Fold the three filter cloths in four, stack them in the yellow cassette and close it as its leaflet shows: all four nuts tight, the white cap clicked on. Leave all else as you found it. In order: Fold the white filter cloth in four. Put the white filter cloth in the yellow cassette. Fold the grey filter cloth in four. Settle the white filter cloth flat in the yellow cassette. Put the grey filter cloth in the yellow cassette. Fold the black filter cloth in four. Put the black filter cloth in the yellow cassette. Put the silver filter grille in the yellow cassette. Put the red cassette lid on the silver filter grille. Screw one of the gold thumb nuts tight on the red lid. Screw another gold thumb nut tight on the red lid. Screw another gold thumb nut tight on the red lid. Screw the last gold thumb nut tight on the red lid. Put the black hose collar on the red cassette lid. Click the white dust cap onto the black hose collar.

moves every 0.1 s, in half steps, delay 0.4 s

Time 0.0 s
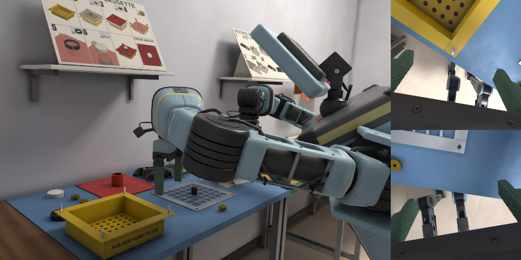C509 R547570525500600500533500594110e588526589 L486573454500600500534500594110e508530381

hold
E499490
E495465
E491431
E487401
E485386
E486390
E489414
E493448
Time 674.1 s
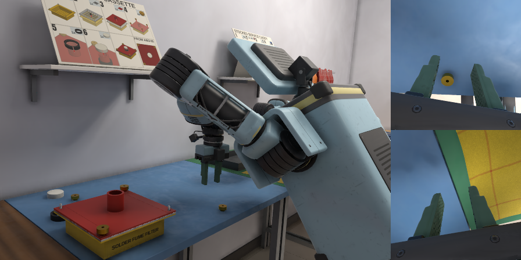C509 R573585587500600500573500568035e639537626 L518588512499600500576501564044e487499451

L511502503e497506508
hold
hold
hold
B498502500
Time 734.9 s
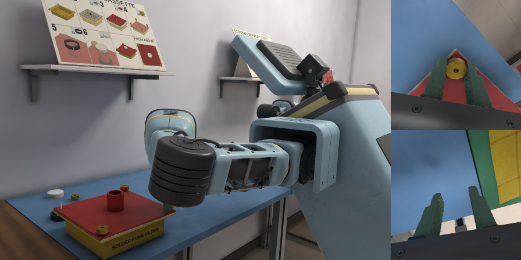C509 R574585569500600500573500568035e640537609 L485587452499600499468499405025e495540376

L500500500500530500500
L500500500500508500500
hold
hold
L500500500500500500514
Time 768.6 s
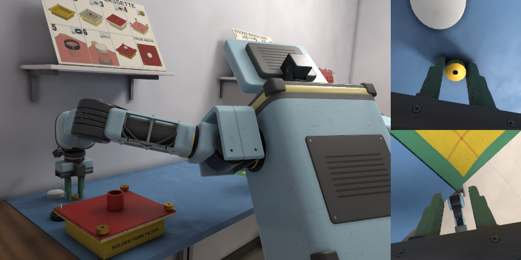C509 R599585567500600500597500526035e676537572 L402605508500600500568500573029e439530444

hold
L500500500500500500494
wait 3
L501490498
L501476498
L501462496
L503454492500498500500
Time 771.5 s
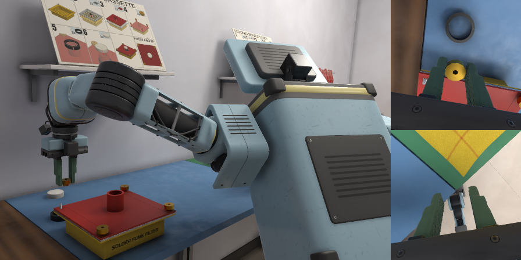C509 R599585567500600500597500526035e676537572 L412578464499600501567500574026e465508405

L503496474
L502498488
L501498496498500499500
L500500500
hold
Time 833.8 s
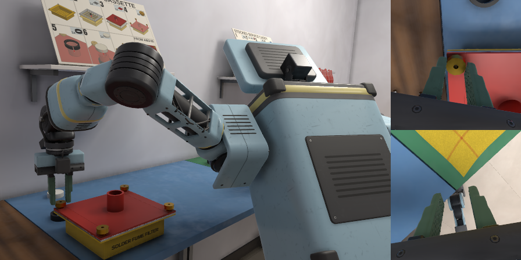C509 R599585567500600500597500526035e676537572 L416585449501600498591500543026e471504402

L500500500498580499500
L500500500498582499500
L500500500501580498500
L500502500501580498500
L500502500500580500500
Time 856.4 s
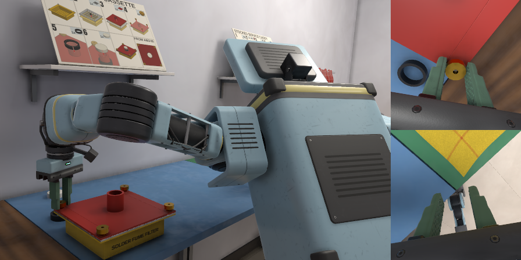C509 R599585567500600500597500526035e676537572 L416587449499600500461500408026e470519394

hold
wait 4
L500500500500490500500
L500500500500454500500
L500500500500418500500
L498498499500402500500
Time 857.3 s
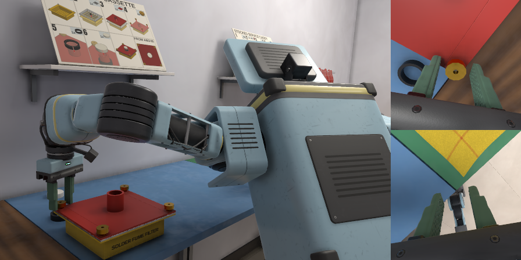C509 R599585567500600500597500526035e676537572 L416587449499600500461500408041e470519394

L498498499500400500500
L500500500502400501500
L500500500502398501500
L500498500500398500500
L498500499500400500500
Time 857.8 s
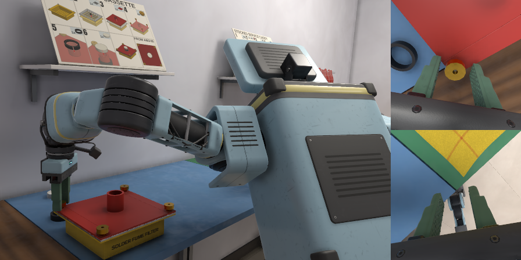C509 R599585567500600500597500526035e676537572 L416587449499600500520500402041e470514396

L500500500500400500500
L500500500500400500500
L500498500500400500500
L499500502502398501500
L499500502502398501500
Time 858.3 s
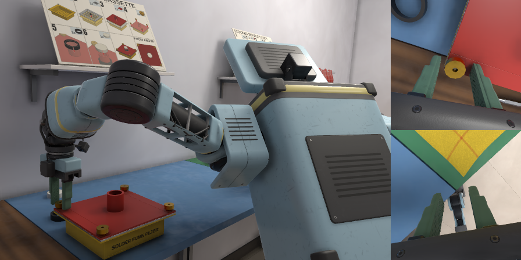C509 R599585567500600500597500526035e676537572 L416587449500600499591500458041e470508399

L500500500500400500500
L500498500500400500500
L500500500502398501500
L500500500502414501500
L500500500500452500500
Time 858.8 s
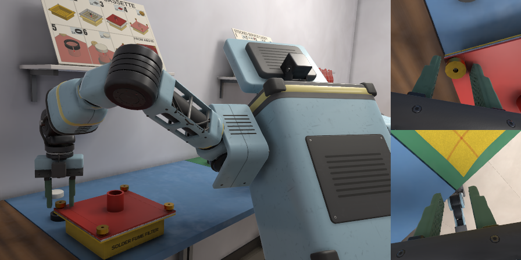C509 R599585567500600500597500526035e676537572 L416587449500600499588500548041e471500405

hold
hold
hold
L502500501
hold
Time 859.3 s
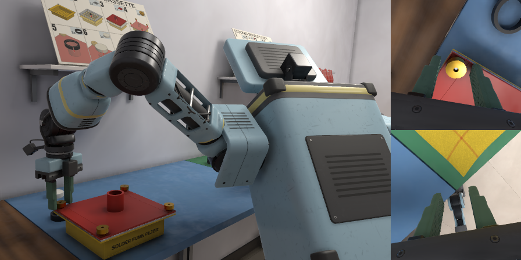C509 R600585567500600500597500526035e676537572 L416587449501600500538500592041e471495409

hold
L500500500500500500496
hold
hold
L500500500500500500496
hold
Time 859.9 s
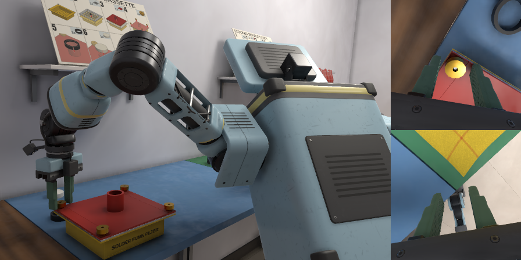C509 R599585567500600500597500526035e676537572 L416587449501600500539500592041e471495409

L500500500500500500496
hold
L500500500500500500496
hold
L500500500500500500496
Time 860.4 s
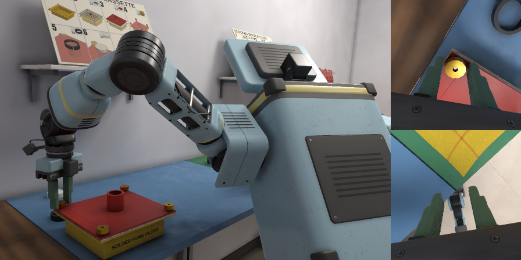C509 R599585567500600500597500526035e676537572 L416587449501600500538500592029e471495409

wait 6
L500500500500512500500
L500500500500544500500
L500500500500570500500
L500500500500580500500
L500500500498580499506
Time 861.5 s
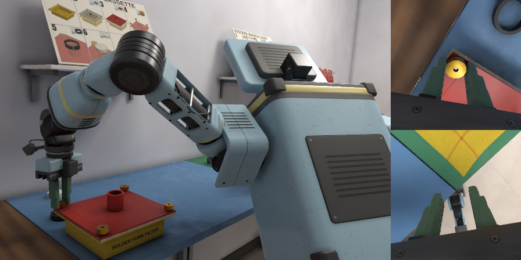C509 R599585567500600500597500526035e676537572 L416587449501600500541500591027e471496409

L500502500498580499506
L500502500498582499500
L500502500500582500506
L500500500500582500500
L498500499500580500506
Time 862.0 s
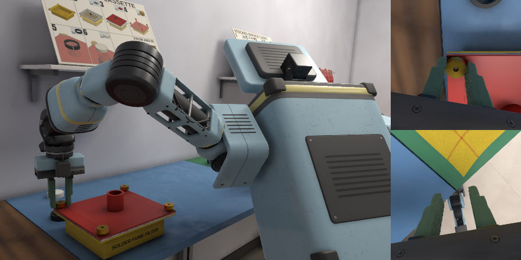C509 R599585567500600500597500526035e676537572 L416587449501600500590500543027e471502403

L500500500499578502506
L498500499499580502500
L500500500500582500506
L500500500500582500500
L502500501499582502506
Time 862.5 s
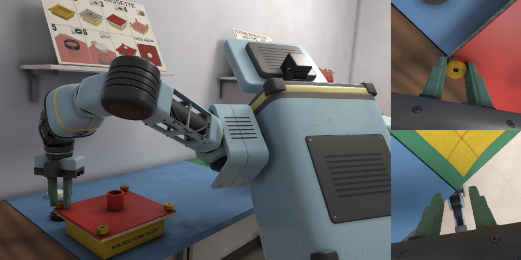C509 R600585567500600500597500526035e676537572 L416587449500600500596500471027e470509399

L500500500499582502506
L502502501500580500500
L500502500500582500506
L500500500500476500500
hold
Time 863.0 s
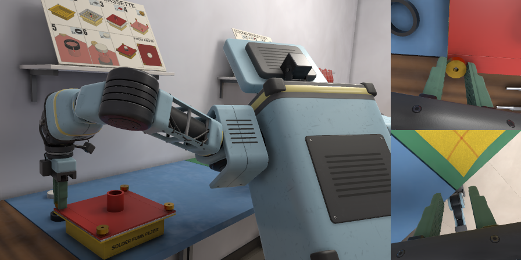C509 R599585567500600500597500526035e676537572 L416587449499600500550500413027e470514396

hold
hold
hold
L500500500500500500515
hold
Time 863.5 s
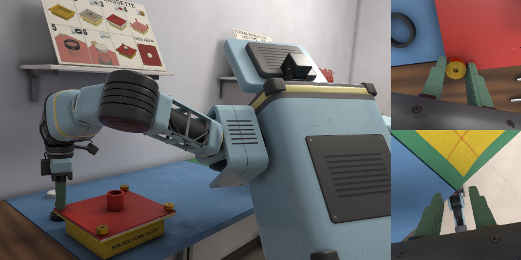C509 R600585567500600500597500526035e676537572 L416587449499600500546500411027e470514396

hold
hold
hold
L500500500500486500500
L500500500500450500500
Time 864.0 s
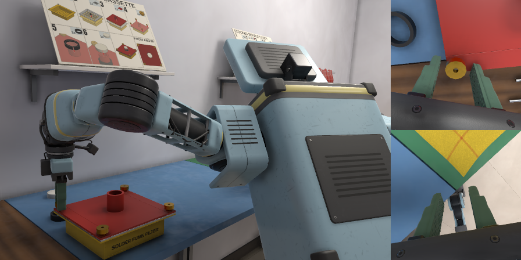C509 R599585567500600500597500526035e676537572 L416587449499600500546500411042e470514396

L500500500500420500500
L500500500500408500500
L500500500500420500500
L500500500502456501500
hold
hold
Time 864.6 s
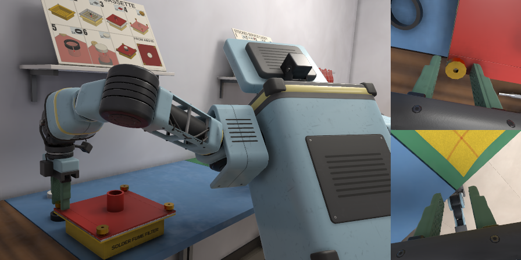C509 R599585567500600500597500526035e676537572 L416587449500600499583500445042e470510398

hold
hold
L502500501500500500460
hold
hold
hold
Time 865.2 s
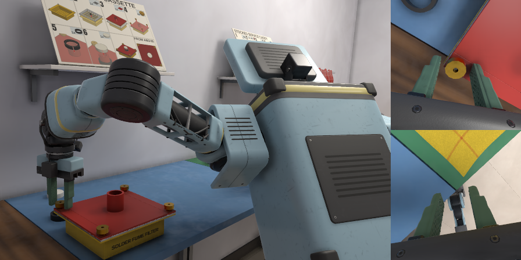C509 R599585567500600500597500526035e676537572 L416587449500600500592500462042e470509399

hold
hold
L500500500
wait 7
L500500500500504500500
L500500500500512500500
L500500500500520500500
L500500500500522500500
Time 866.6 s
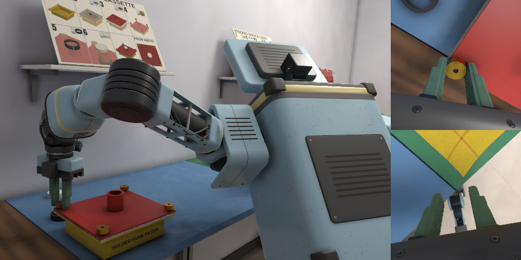C509 R599585567500600500597500526035e676537572 L416587449500600500592500462026e470509399

L500500500500524500500
L500500500498524499500
L500500500500522500500
L500500500500522500500
L500500500500522500500
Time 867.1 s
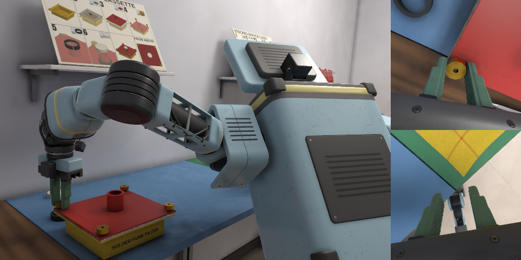C509 R599585567500600500597500526035e676537572 L416587449500600500585500448026e470510398

L500500500500522500500
L500500500500522500500
L500500500500522500500
L500500500499520502500
L500500500499516502500
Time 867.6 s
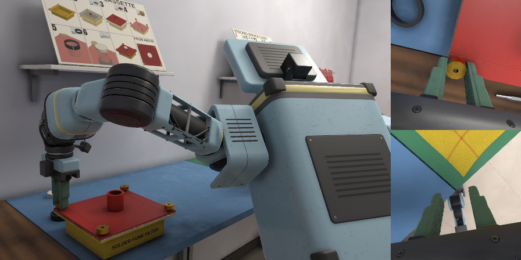C509 R599585567500600500597500526035e676537572 L416587449500600500573500432025e470511397

L500500500500512500500
L500500500500510500500
L500500500500510500500
L500500500500510500500
L500500500500510500500
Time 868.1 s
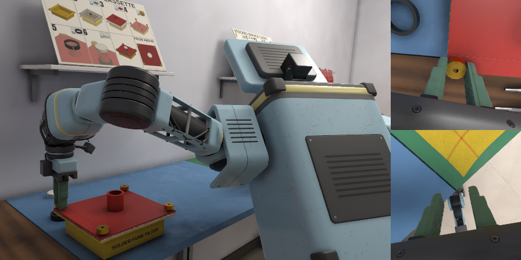C509 R600585567500600500597500526035e676537572 L416587449499600500563500422024e470512397

L500500500500510500500
L500500500500510500500
L500500500500498500500
hold
hold
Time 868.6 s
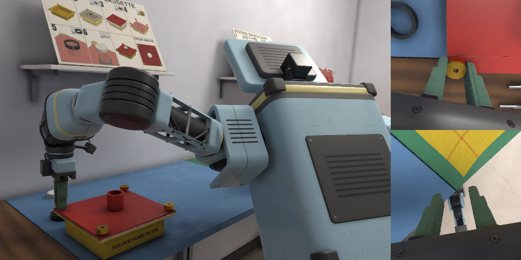C509 R599585567500600500597500526035e676537572 L416587449499600500557500418024e470513397

hold
hold
L500500500500500500517
hold
hold
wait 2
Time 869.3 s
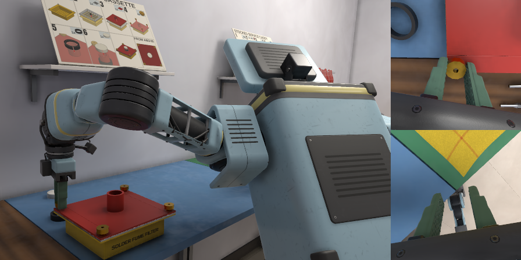C509 R599585567500600500597500526035e676537572 L416587449499600500557500418024e470513397

hold
L500500500500498500500
L500500500500496500500
hold
hold
hold
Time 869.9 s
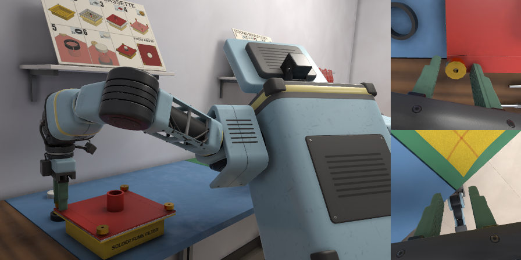C509 R599585567500600500597500526035e676537572 L416587449499600500558500418041e470513397

hold
hold
L500500500500500500460
hold
hold
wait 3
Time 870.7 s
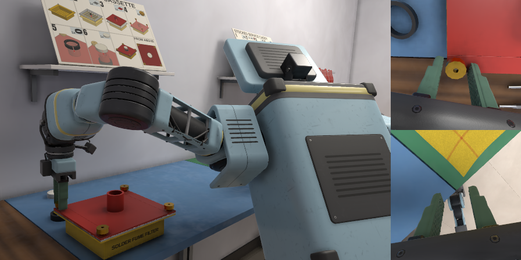C509 R599585567500600500597500526035e676537572 L416587449499600499559500419025e470512397

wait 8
L500500500500504500500
L500500500500512500500
L500500500500520500500
L500500500500522500500
L500500500500518500500
L500500500500500500500
hold
hold
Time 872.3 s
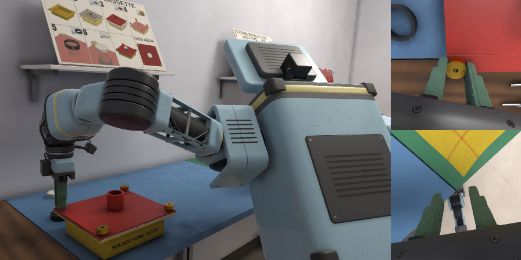C509 R599585567500600500597500526035e676537572 L416587449499600500552500415024e470513396

hold
hold
L500500500500498500517
hold
hold
hold
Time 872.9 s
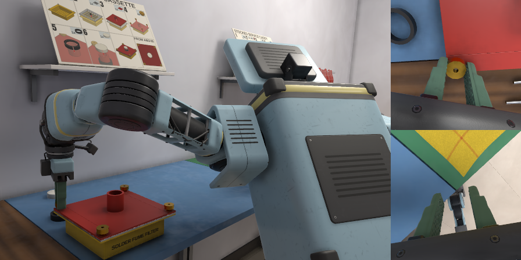C509 R599585567500600500597500526035e676537572 L416587449499600500550500414024e470513396

hold
L500490500500498500500
L500480500500494500505
L499472502500490500500
L499470504501486498506
L497480508501482498500
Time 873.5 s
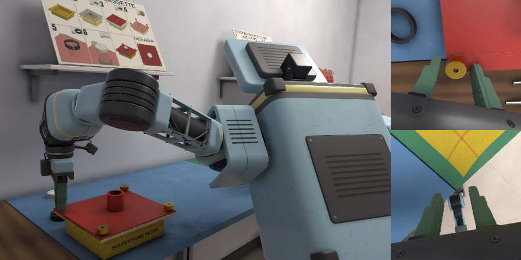C509 R599585567500600500597500526035e676537572 L416587449499600500551500414041e470513396

L495490513500478500500
L493498514500476500500
L492500516500474500503
L493502514500474500500
L493502514500476500500
